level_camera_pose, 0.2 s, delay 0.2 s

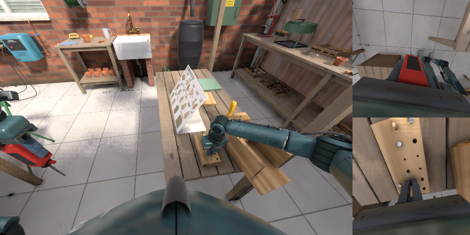R 172 578 341, 0 100 0, 99 0 16, 8. L -397 314 184, 1 100 -1, 100 -1 1, 42. Base. Head 0 44. Camera 634, 0 70 72, 100 0 0
R543644335500600500599500516008 L401578296501600499600499501042 B500500500 E500500

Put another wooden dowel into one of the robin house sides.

R543643335500600500599500516000 L401578296501600499600499501032
